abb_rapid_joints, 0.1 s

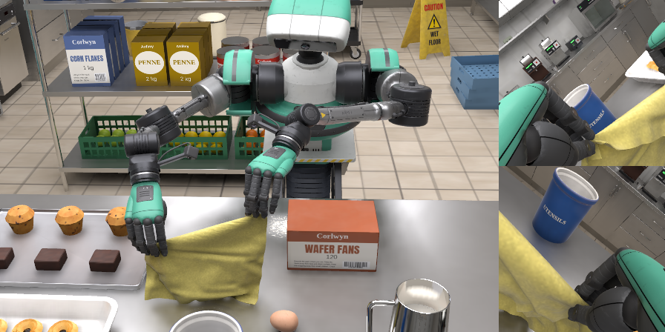R joints 86 41 -52 62 67 -64 6, 726 -302 137, 15 11 -98, 98 14 17, 0, tips 15 39 126, 21 52 126, 4 49 127, -13 47 121, -27 49 109. L joints 109 9 -87 64 58 -45 44, 701 -114 220, 40 -21 -89, -80 40 -45, 0, tips 14 -38 125, 20 -52 126, 4 -50 125, -12 -47 122, -28 -49 109. Torso joints 221. Camera 1702 -12 872, -87 -9 -48, -8 100 -4
T_ROB_R: MoveAbsJ [86.2,41.3,-51.8,62.0,66.5,-64.1,6.2], vmax, fine, tool0;
T_ROB_R: g_MoveTo 0.0;
T_ROB_R: Set_thumb [14.7,38.9,125.8];
T_ROB_R: Set_index [21.1,51.6,125.9];
T_ROB_R: Set_middle [4.2,49.0,126.7];
T_ROB_R: Set_ring [-13.0,47.4,121.5];
T_ROB_R: Set_little [-27.1,49.2,109.4];
T_ROB_L: MoveAbsJ [109.3,8.6,-86.7,64.3,58.5,-45.2,43.9], vmax, fine, tool0;
T_ROB_L: g_MoveTo 0.0;
T_ROB_L: Set_thumb [14.4,-38.5,125.3];
T_ROB_L: Set_index [20.4,-51.8,126.1];
T_ROB_L: Set_middle [3.9,-50.5,125.4];
T_ROB_L: Set_ring [-12.3,-46.9,121.8];
T_ROB_L: Set_little [-27.9,-49.1,109.1];
Set_torso [220.9];

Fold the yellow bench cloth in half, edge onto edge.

T_ROB_R: MoveAbsJ [87.4,40.4,-53.4,60.7,67.2,-70.2,5.9], vmax, fine, tool0;
T_ROB_R: Set_thumb [16.0,55.8,120.4];
T_ROB_R: Set_index [19.9,40.8,122.8];
T_ROB_R: Set_middle [4.7,43.5,123.8];
T_ROB_R: Set_ring [-13.0,47.6,121.4];
T_ROB_R: Set_little [-27.1,49.6,109.4];
T_ROB_L: MoveAbsJ [110.0,10.7,-86.8,70.9,61.5,-51.8,45.5], vmax, fine, tool0;
T_ROB_L: Set_thumb [16.1,-53.6,120.2];
T_ROB_L: Set_index [19.8,-42.0,122.9];
T_ROB_L: Set_middle [4.3,-47.2,124.1];
T_ROB_L: Set_ring [-12.3,-46.8,121.8];
T_ROB_L: Set_little [-27.6,-49.2,109.1];
